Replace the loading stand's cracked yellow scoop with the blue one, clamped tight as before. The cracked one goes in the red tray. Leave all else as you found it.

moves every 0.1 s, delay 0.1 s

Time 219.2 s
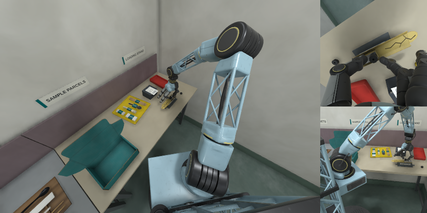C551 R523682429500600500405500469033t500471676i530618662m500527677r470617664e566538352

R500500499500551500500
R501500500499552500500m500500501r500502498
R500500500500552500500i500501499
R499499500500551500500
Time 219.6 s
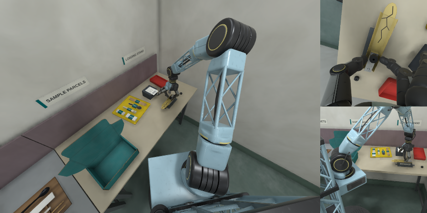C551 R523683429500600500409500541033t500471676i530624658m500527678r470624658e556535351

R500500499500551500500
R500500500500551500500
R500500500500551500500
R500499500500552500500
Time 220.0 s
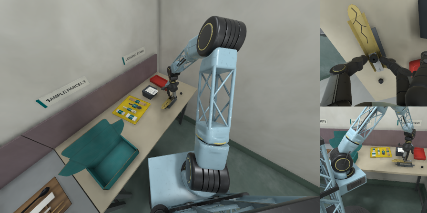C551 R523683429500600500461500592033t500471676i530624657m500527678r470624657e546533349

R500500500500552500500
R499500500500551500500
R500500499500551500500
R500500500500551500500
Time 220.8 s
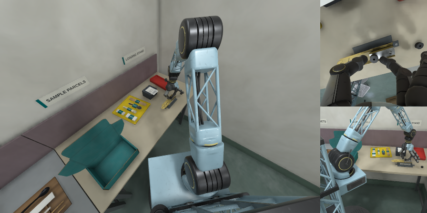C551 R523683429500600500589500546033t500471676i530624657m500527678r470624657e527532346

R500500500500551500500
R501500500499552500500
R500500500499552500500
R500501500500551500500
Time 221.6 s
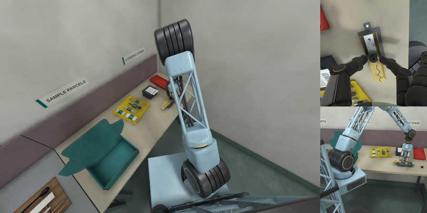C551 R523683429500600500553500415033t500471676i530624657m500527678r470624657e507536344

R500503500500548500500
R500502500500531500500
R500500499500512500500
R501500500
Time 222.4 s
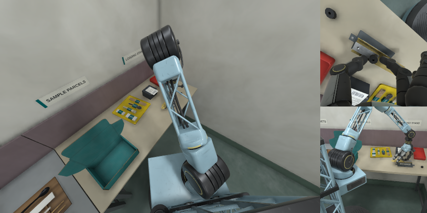C551 R523684429500600500491500400032t500471676i530624657m500527678r470624657e498540344

R500500500500499500500t500506500m500494500
R499500500500498500500t500506500m500494500e492504499
R500500500500496500500m500494500
R500500500500493500500t500502499m500496498
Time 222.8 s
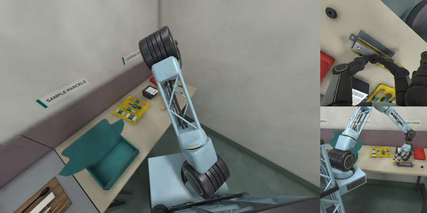C551 R523684429500600500492500400022t500476676i530624657m500521679r470624657e496540344

R500500500500485500500t500505498i500497503m500491496r500496503
R500500500500475500500t500509496i500493506m500486494r500493506
R500500500500463499500t500510496i500493506m500484494r500492506
R500499500500454500500i500492506r500492506
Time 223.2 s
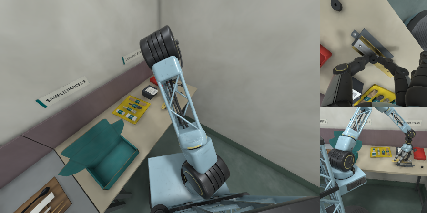C551 R523684429500600500514500401019t500477676i530622659m500520678r470621660e498539344

R500499500500449500500i500492506r500492506
R500499500501448500500i500492506r500492505
R500499500501448500500i500492505r500492505
R500499500500449500500i500492505r500492505
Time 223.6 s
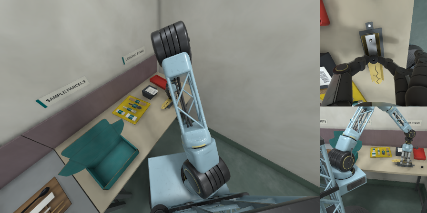C551 R523684429500600500574500433019t500478675i530612667m500520678r470612667e507536345

R500499500500449500500i500492505r500492505
R499499500501448500500i500492505r500492504
R499499500500448500500i500492504r500492504
R499499500500448500500r500493504
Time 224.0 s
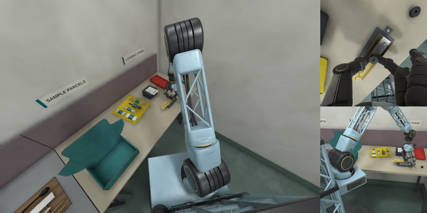C551 R523684429501600500600499501019t500478675i530603673m500520678r470602673e517534346

R499499500500449501500
R499498500500449501500i500496501
R499499500500448500500
R499499500500448500500
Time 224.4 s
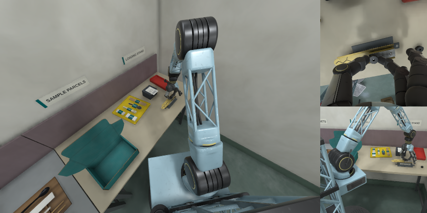C551 R523684429500600500573500568019t500478675i530597675m500520678r470596676e526532347

R499499500500448500500
R499499500500449501500
R499499499500448500500e528501503
R499499499500448500500
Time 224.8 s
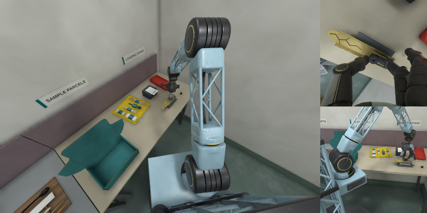C551 R523684429500600500507500600019t500478675i530594676m500520678r470595676e536532348

R499499499500448500500
R499499499499449500500
R499499499499449500500
R499499499500448500500
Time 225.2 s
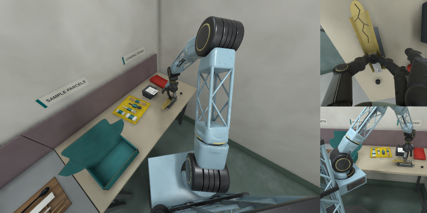C551 R523684430500600500438500578019t500478675i530594676m500520678r470595676e547533350

R499499498500448500500
R499499498500448500500
R500499499500449500500
R500499499500449500500
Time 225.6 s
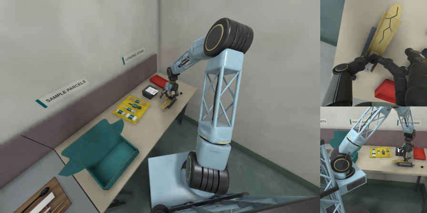C551 R523684429500600500401500515019t500477676i530594676m500519678r470595676e557536351

R500499499500448500500
R500499499500448500500
R500499499500448500500
R500499499500449499500
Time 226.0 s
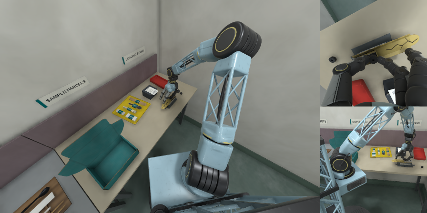C551 R523684429500600500417500444019t500477676i530594676m500519678r470595676e567539353

R501499499500450500500e526513504
R500499499500451500500
R501499500500452500500
R500499500500453500500e528519504
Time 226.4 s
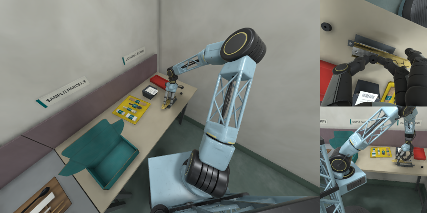C551 R523684429500600500475500403019t500477676i530594676m500519678r470595676e577545354

R500499500500453500500
R501499500500454500500e526519503
R500499500501468500500
R500499500501486500500
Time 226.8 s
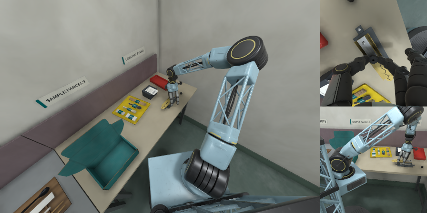C551 R523684429500600500541500409019t500477676i530594676m500519678r470595676e587552356

hold
hold
hold
hold
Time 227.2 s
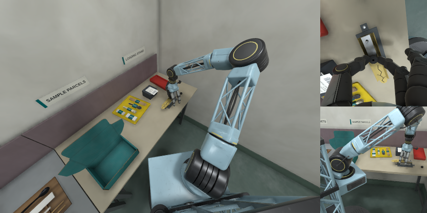C551 R523684429500600500552500415019t500477676i530594676m500519678r470595676e589553356

R500498500
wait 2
R500497500500503500500t500506499m500491497
R500496500500508500500t500501500m500498500
R500495500500517500500t500499500m500501500
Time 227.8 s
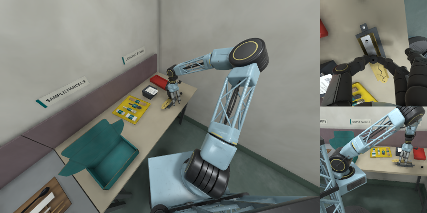C551 R523684429500600500550500413020t500476676i530594676m500519679r470595676e589553356

R500496500500527501500
R499498500500537501500t500499499m500500499
R499499500499544500500t500499499m500500499
R499499500499548500500t500495499i500504498m500504499r500504498
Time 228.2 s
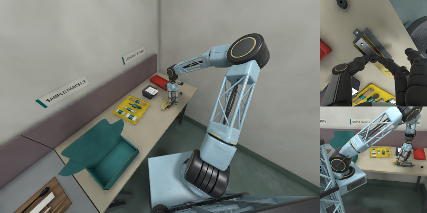C551 R522682429500600500509500400024t500475676i530594676m500522679r470595676e584549355

R500499500500549500500t500493500i500516492m500507499r500515492e479486496
R501500499500550500500t500495501i500518490m500506500r500520488
R500500499500550500500t500499500i500521487m500503500r500520487
R499500500500550500500t500501500i500516489r500515489
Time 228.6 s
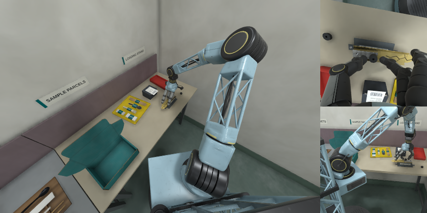C551 R523682429500600500442500419034t500470676i530609668m500527678r470610668e576543353

R500499500500550500500i500512491r500510492
R501499500499550500500r500506495
R500500500499550500500i500503497
R500500500500551500500r500502498
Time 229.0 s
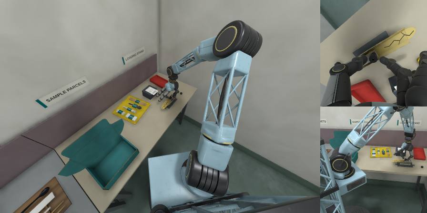C551 R523682429500600500403500477034t500470676i530623658m500527678r470623658e565538352

R500500500500552500500i500501499
R500500499500552500500
R500500500500552500500e479494497
R500499500500552500500
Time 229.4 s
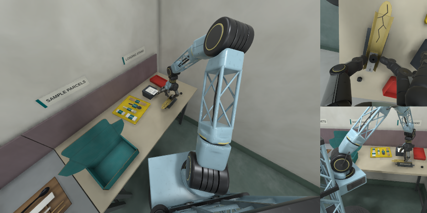C551 R523682429500600500413500550033t500470676i530624657m500527678r470624657e555534350

R500499500500552500500
R500500500499552500500
R500500499499552500500
R501500500500552500500
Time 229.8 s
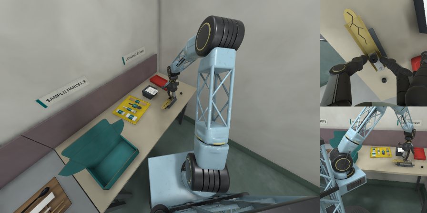C551 R523682429500600500471500596033t500470676i530624657m500527678r470624657e546532349

R500500500500551500500
R499500500500551500500
R500500500500552500500
R500500499500552500500
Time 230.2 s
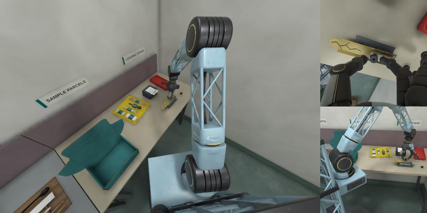C551 R523682429500600500544500590033t500470676i530624657m500527678r470624657e536532347

R500500499500552500500
R500500500500552500500
R499500500500552500500
R499500500500552500500
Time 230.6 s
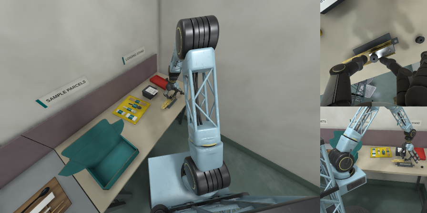C551 R523682429500600500593500536033t500470676i530624657m500527678r470624657e526532346

R500500500499552500500
R500500500499552500500
R500500500500552500500e479505498
R500501500500552500500
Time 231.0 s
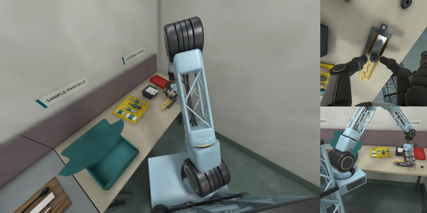C551 R523682429500600500592500462033t500471676i530624657m500527678r470624657e515533345

R501501500500552500500
R500502501499551500500
R499502500499551500500
R500502500499552500500
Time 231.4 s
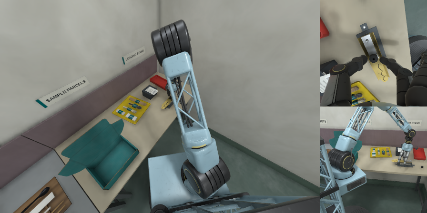C551 R523683429500600500542500409033t500470676i530624657m500527678r470624657e506536344

R500502500500544500500
R500501500500525500500
hold
hold
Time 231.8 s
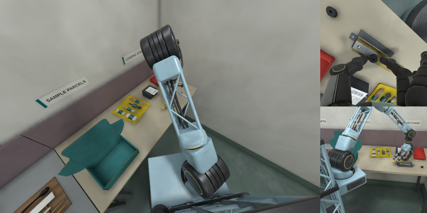C551 R523683429500600500492500400033t500471676i530624657m500527678r470624657e498539344

hold
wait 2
R501501500
hold
hold
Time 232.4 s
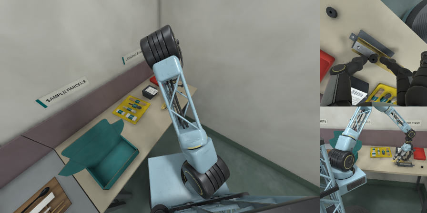C551 R523683429500600500493500400033t500471676i530624657m500527678r470624657e498539344

hold
Rt500502500m500498500
Rt500504500m500495500
R500500500500499500500t500504500
R500500500500498500500t500504500m500495500
R500500500500496500500t500504500m500495500
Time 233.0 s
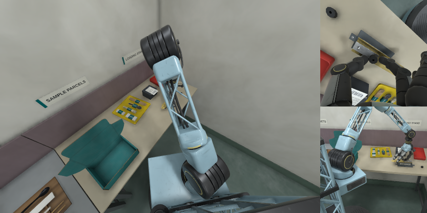C551 R523683429500600500494500400027t500473675i530624657m500524678r470624657e498539344

R500499500500493500500t500504500m500495500
R500499500500485500500t500499500m500499500
R500500500500476500500t500503499i500498502m500494498r500498502
R500500499500464500500t500507497i500495504m500489495r500494505
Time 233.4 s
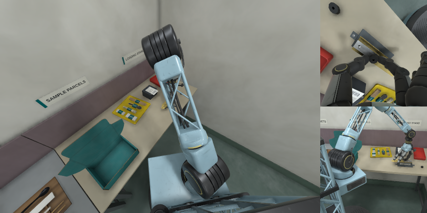C551 R523683429500600500505500400023t500475676i530624657m500521679r470624657e499539344

R501500500501454500500t500509497i500493506m500485494r500493506
R501499500501449500500i500492506r500492506
R501499501501448500500t500509497i500492506r500492506
R500499501501448500500i500492506r500492506
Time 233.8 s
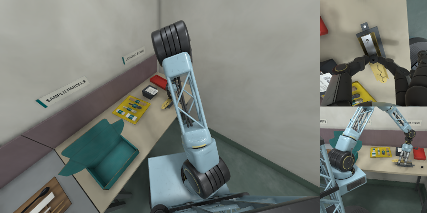C551 R523684429500600500561500421020t500476675i530618662m500520677r470618663e507536345

R500498501501448500500i500492505r500492505
R500499501500448500500t500508498i500492505r500492505
R500499501500448500500i500492505r500492505e527495503
R499498501501449500500i500492505r500492505
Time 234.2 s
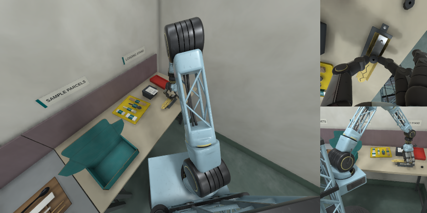C551 R523684429500600500599500484020t500477675i530608669m500520678r470608669e517534346

R499498501501449500500i500492504r500492505
R499499501500448500500i500491504r500493504
R499499501500448500500
R498499501500448500500
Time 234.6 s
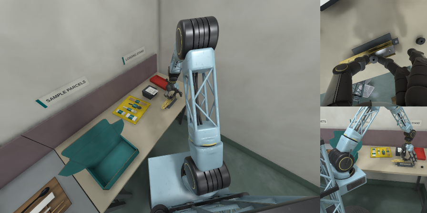C551 R523684429501600500584500555020t500477675i530599674m500521678r470599675e527532347

R498499500500448500500
R498499500500448501500
R498499500500448501500
R498499499500448500500
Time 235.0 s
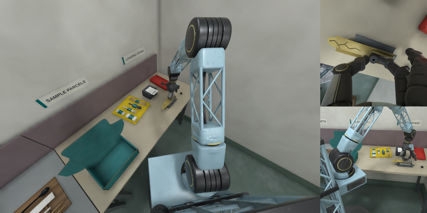C551 R523684429501600500524500597020t500477675i530595675m500521678r470597676e537532348

R498499499500448500500e527503503
R498499499500449500500
R499499499500449500500t500508497i500499501m500485495
R499499499500448500500
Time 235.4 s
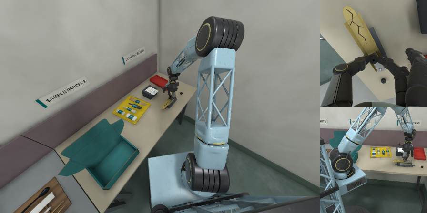C551 R523684429500600500452500588019t500477675i530595675m500520678r470597676e547533349

R500499499500448500500
R500499499500448500500
R500499499500448500500
R500499499500448500500
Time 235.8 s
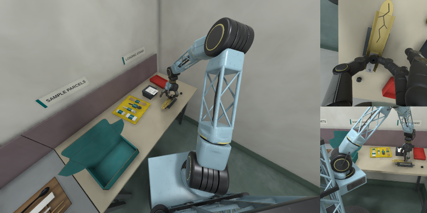C551 R523683429500600500405500531019t500477676i530594676m500519678r470597676e557535351

R500499499500449500500
R500499499500449500500
R500499500500449500500e527512504
R501499500500450499500
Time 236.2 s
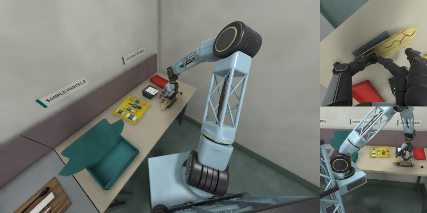C551 R523683429500600500409500459019t500477676i530594676m500519678r470597676e567539352

R501500500500451500500
R500500499500451500500
R500500500500450500500
R500500500500450500500
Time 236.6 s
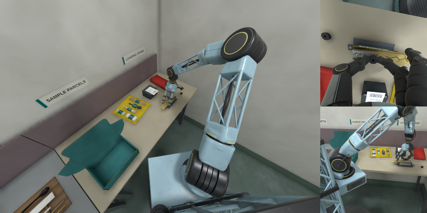C551 R523683429500600500458500409019t500477676i530594676m500519678r470597676e577544354

R500500500500451500500e525518504
R500500500500452500500
R500500500500454500500
R500500500500468500500
